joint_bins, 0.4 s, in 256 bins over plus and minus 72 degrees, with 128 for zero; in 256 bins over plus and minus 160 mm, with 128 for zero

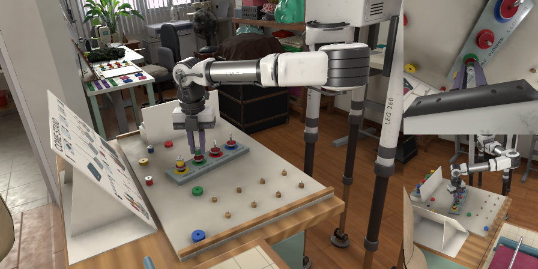R joints -50 101 90 113 80 85 66, 690 -52 70, 0 0 -100, -78 62 0, 17. Torso joints 628. Base. Camera 1040 666 501, -41 -80 -44, -86 50 -10

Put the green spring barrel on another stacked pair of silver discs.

128 127 129 128 129 127 128 70 128 128 128 128
